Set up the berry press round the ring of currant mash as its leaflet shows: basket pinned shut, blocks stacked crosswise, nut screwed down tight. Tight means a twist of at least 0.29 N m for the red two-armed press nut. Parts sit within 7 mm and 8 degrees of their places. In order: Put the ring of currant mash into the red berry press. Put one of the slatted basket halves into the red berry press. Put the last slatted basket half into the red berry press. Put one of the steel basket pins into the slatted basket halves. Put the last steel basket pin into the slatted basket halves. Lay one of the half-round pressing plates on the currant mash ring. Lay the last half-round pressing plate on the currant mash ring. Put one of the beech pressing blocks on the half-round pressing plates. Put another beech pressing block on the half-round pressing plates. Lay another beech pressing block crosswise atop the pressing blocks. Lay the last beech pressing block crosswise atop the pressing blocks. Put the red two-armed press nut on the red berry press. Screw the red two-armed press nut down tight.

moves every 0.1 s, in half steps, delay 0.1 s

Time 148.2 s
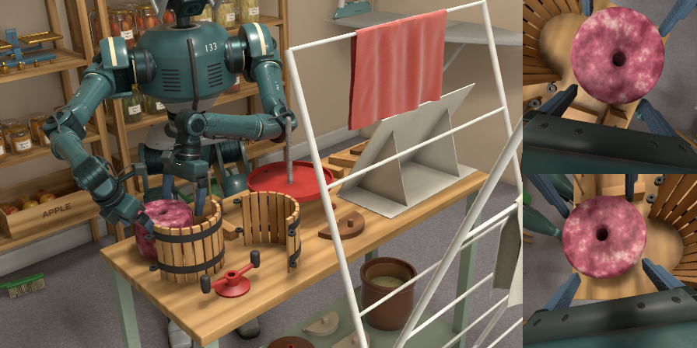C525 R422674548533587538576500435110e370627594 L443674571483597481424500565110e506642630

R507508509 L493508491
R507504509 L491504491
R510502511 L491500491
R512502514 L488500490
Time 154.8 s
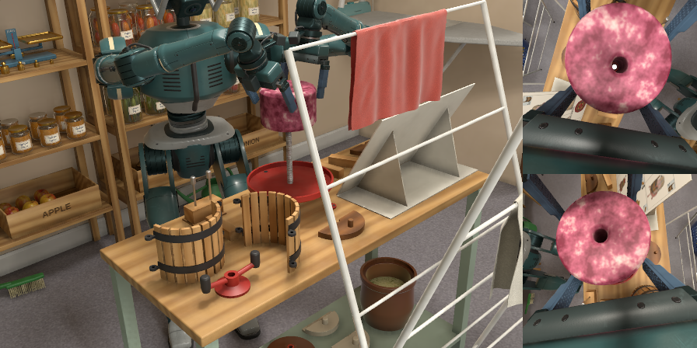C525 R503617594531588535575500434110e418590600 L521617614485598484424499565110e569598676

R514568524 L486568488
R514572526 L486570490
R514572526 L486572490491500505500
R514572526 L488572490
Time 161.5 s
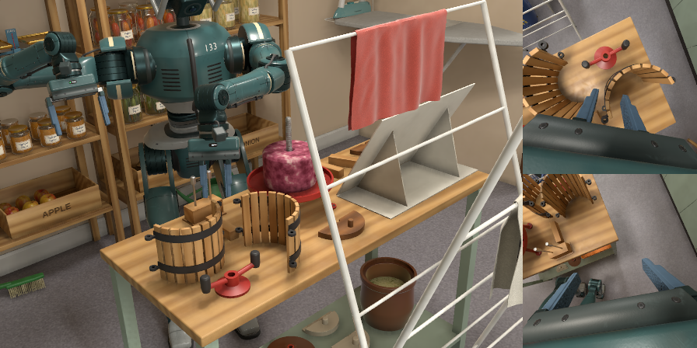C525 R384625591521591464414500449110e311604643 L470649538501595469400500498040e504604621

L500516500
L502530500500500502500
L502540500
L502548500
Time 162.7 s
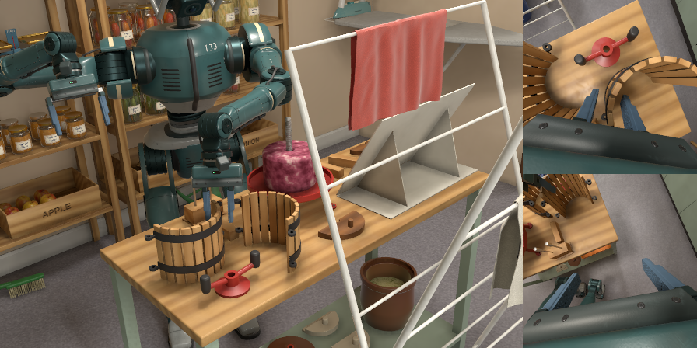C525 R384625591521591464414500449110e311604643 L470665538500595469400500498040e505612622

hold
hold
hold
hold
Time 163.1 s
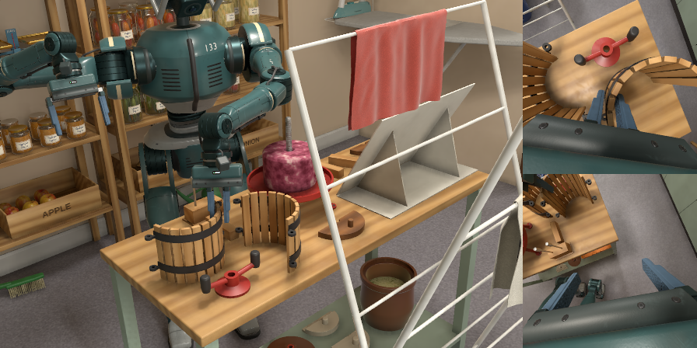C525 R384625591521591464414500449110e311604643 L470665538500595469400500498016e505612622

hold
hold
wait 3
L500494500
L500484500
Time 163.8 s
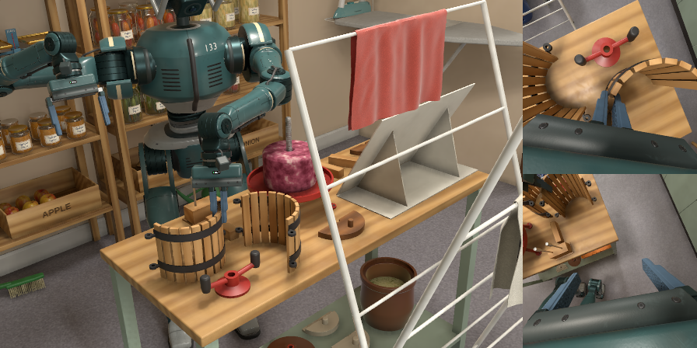C525 R384625591521591464414500449110e311604643 L470665538501595469400500498009e505612622

R500500500 L500468500
L500452502
L507436505
L511422508
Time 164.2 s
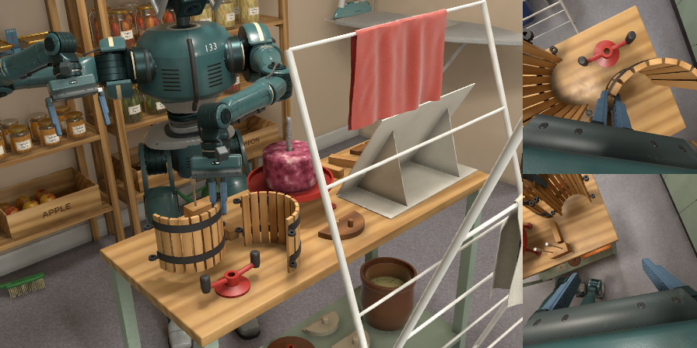C525 R384625591521591464414500449110e311604643 L471658539501595470400500499009e505609621

L518412514
L523406517
L527402518
L527402520498502500500
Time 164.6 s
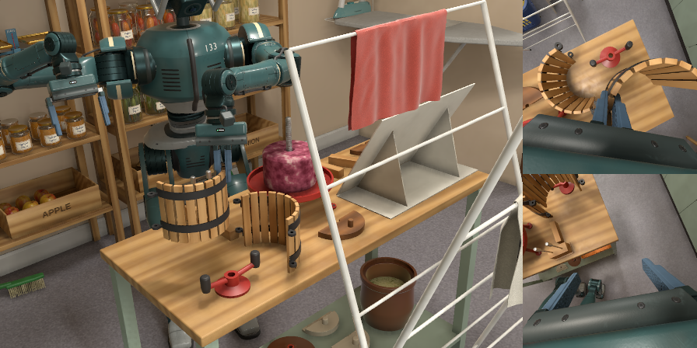C525 R384625591521591464414500449110e311604643 L475639542500595469400500498009e510600623

L525400521
L527400520
L527400520
L527402522
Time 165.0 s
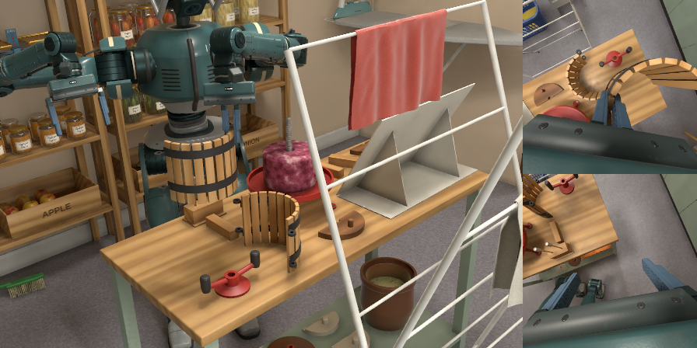C525 R384625591521591464414500449110e311604643 L481617547500595469400500499009e515589625

L530406524
L534414527500502500500
L545432534
R500500500 L555450543
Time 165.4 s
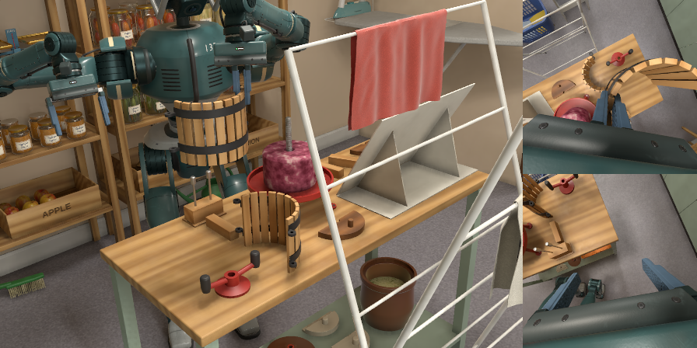C525 R384625591521591464414500449110e311604643 L488598553500595470400500500009e517579629

L566470553498500502500
L575484560
L580494563e588508552
L580498565500502500500e583502561
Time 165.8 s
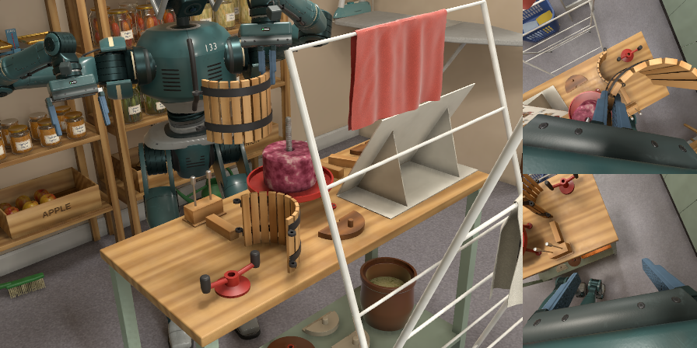C525 R384625590521591464414500449110e311604643 L503593565500595469400500501009e532578637

L580498565e575506562
L580500565e570512565
L578502564e565506572
L575508560e559510574
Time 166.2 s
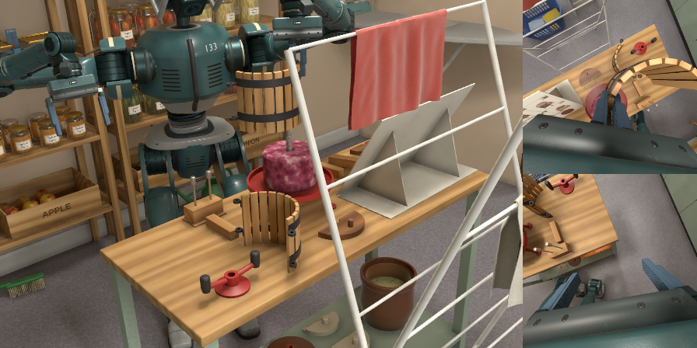C525 R384625590521591464414500449110e311604643 L521593579500595469400500502009e549579650

L564526552498502502500e552522565
L553546543
L541566533
L532582526500500500500
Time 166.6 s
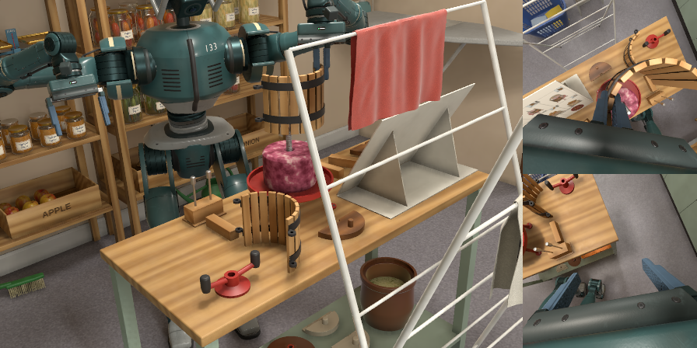C525 R384625591521591464414500449110e311604643 L534601590499595469400500502009e561584664

L523590519
L518592516
L512590512
L507586507
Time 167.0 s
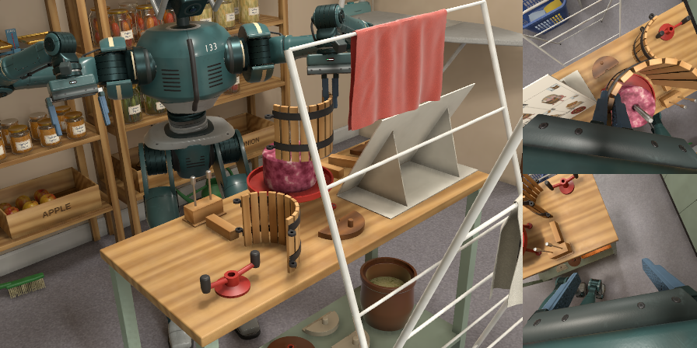C525 R384625590521591464414500449110e311604643 L539621594500595469400500502009e567594673

L505574503
L500562502
L498542500
L500526500
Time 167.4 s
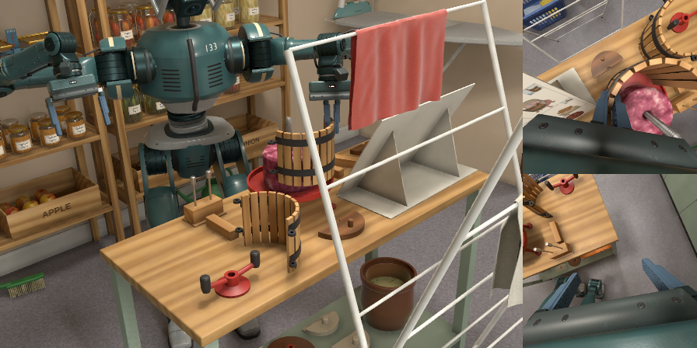C525 R384625591521591464414500449110e311604643 L540637594499595469400500502009e570601677

L500510500
hold
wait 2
L500498500498500502500
hold
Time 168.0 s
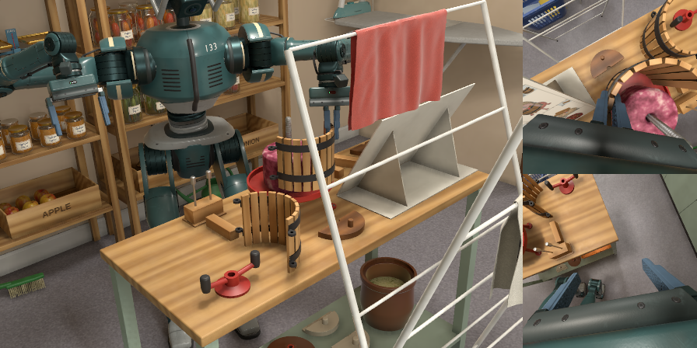C525 R384625591521591464414500449110e311604643 L540640594499595469400500503009e570602678

hold
hold
L495498505
L491500509
L488504514500498502500
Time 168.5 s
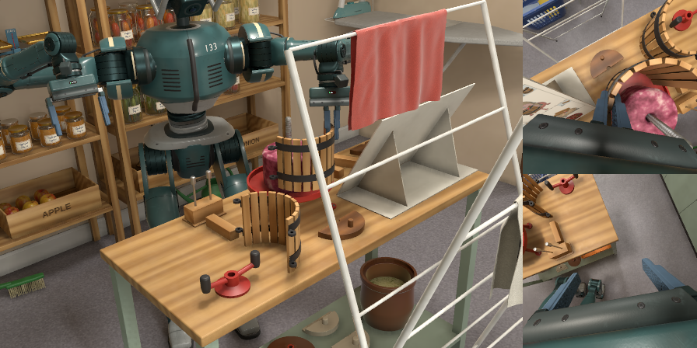C525 R384625590521591464414500449110e311604643 L539640594499595469400500503009e570602678

L482508519500496502500
L479512523
L479514525500498500500
L483516521
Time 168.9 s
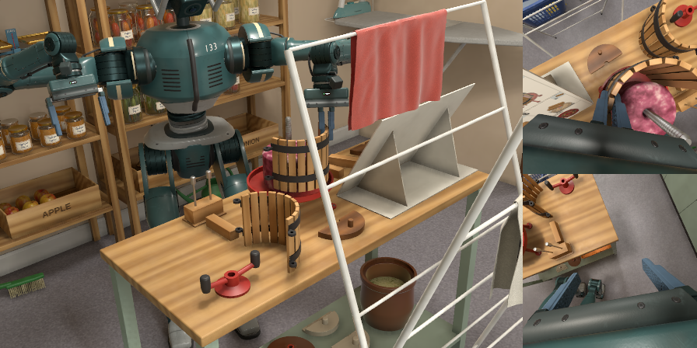C525 R384625590521591464414500449110e311604643 L536642598499595470400500501009e570603680

L484516516
L490514512
L493510507498500502500
L497506505
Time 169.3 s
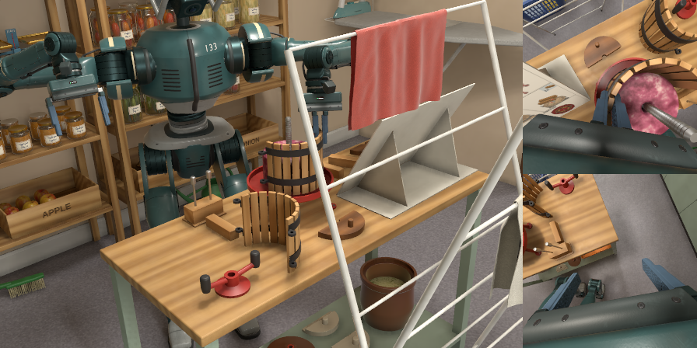C525 R384625591521591464414500449110e311604643 L533646602500595470400500500009e571604682

L498504502500500500517
hold
hold
hold
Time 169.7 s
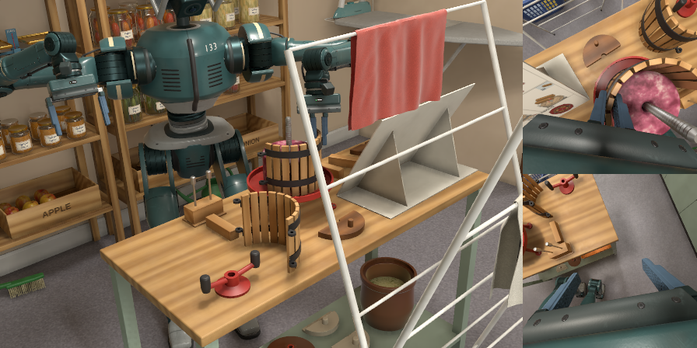C525 R384625591521591464414500449110e311604643 L532647603500595470400500500019e571604682

hold
hold
R512502496500500500460 L500494500
R525504492500498500460 L500484500
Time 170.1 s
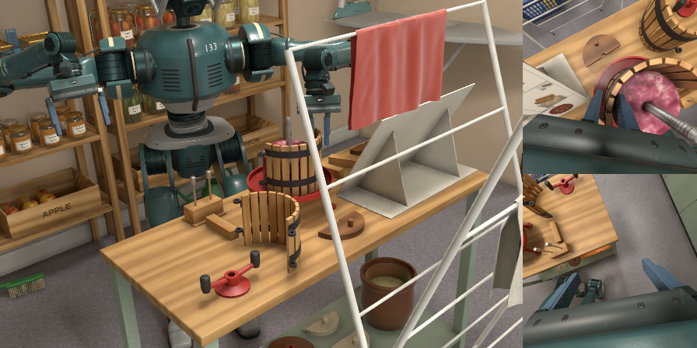C525 R384625590521591464414500449109e311604643 L532647603500595470400500500026e571604682

R544508486500498500460 L500470500
R564512481498498498460 L502458502
R581516476498498498460e540470428 L507452507500498500500
R591516473498496498462e555470417 L514450516498496500500
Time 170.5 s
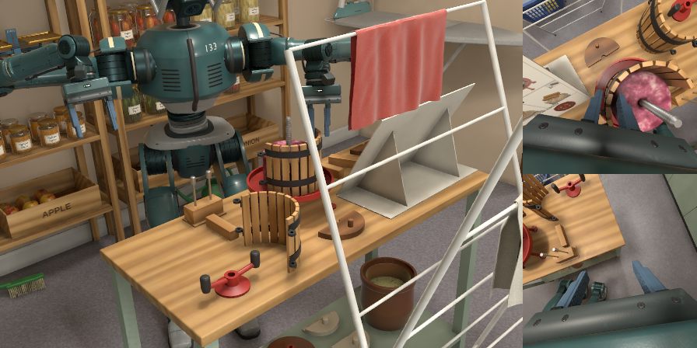C525 R395627587522590463415500448073e315601634 L533640603500595470400500500026e571603682

R595516470e563474416 L527458535496492499500
R597518470498496498500 L540468551496488499500
R597516470498496498500 L554476565496484501500
R597516470498496498500 L561482574494482499500
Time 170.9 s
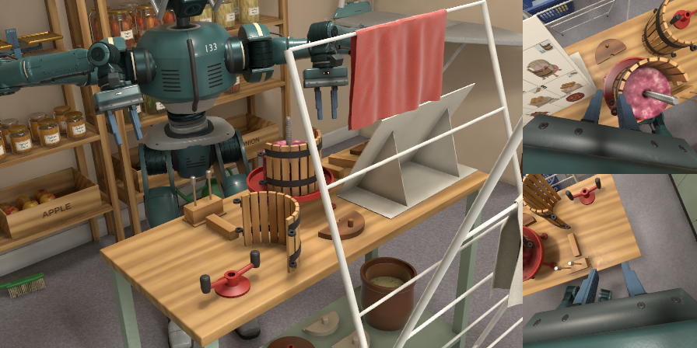C525 R416631580524590463416500445040e328595616 L539631612502594467400500493026e572601690

R595518470498496498500 L564486578494482499500
R595516472498496498500 L564486578494482499500
R595516470498496498500 L564486578494480499500
R597516470498496498500e587496459 L564486578496480499500
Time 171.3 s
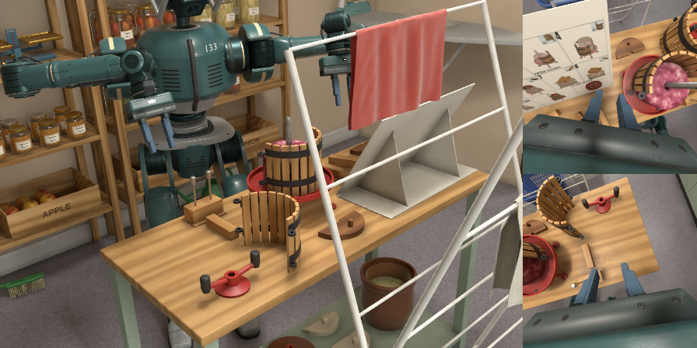C525 R437634574525589463418500443040e346594602 L553628629508592462402500479026e571604712

R597518470498496498500e588494467 L557486571496484499500
R595518470496496499500 L547490560496486499500
R595516470 L534492544498490498500
R596516468497496496500 L522494527500494498500
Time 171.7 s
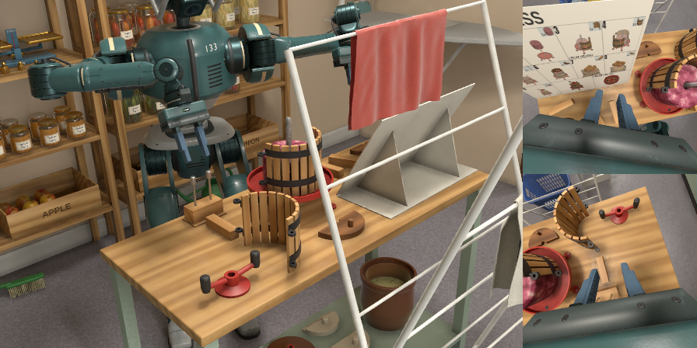C525 R458638567527589462419499441040e366593594 L565625643513591460406499467026e566608730

R596518468 L512498512
R595518470498496498500
R595516470498496498500
R594516468498496498500
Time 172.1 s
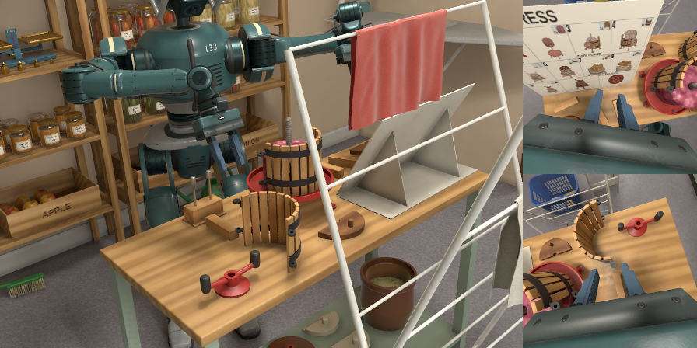C525 R479642561529588462421499438040e386596591 L567625646515591461406500465026e564608734

R596516468497496496500
R593516471497496496500
R583514474
R572512478498498498500
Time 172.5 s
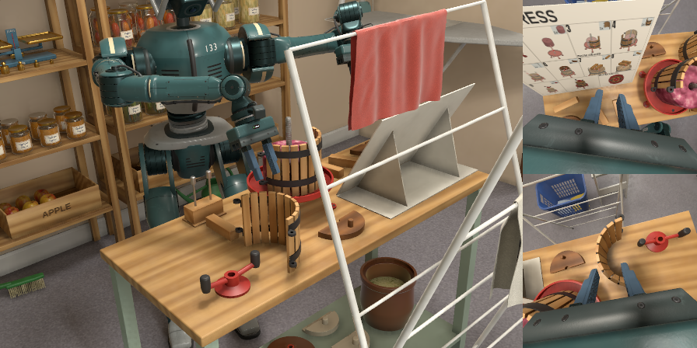C525 R500646554531587462423500436040e408600594 L567625645515591461406500465026e564608733

R552508481
R531504488498498498500
R515502492
hold
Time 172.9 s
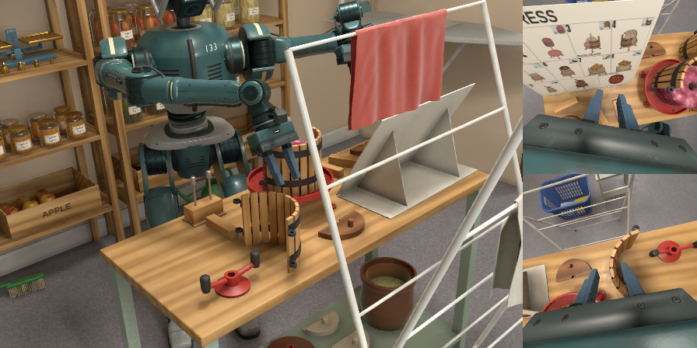C525 R510648551532587462424500435040e422602600 L567625645515591461406500465026e564608733

hold
hold
hold
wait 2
R498506500
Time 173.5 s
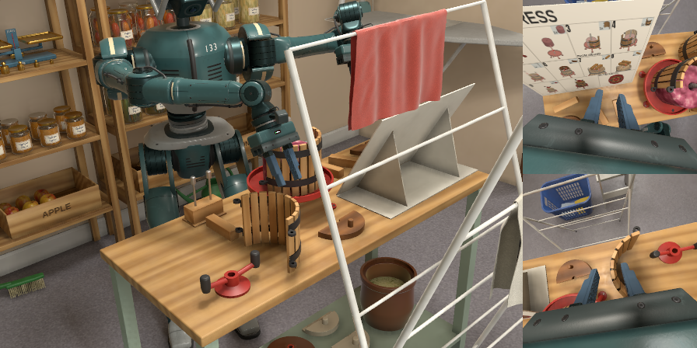C525 R510648551532587462424500435040e423602600 L567625645514591461406500465026e564608733

R498516500
R500532502
R500542502500502500500
R500550502
